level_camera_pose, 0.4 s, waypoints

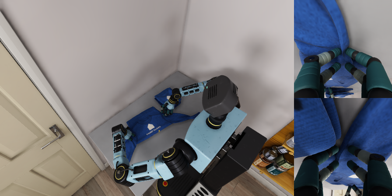R 134 1123 782, -35 92 -18, 45 0 -89, 17, tips 19 -16 130, 19 17 130, -19 16 130, -19 -17 130. L -147 1125 579, 24 92 31, -79 0 62, 6, tips 18 12 129, 19 -10 129, -19 -12 130, -19 12 130. Base. Camera 1146, -1 76 65, 100 2 0
R533781446465592482545500411017t500500500i500500500m500500500r500500500 L463781395524592531421500562006t500500500i500500500m500500500r500500500 B500500500

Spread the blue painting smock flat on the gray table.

R533781445465592482545500411000t500512497i500483494m500485495r500516495 L463782395524592531421500562003t500498500i500504499m500507498r500493498
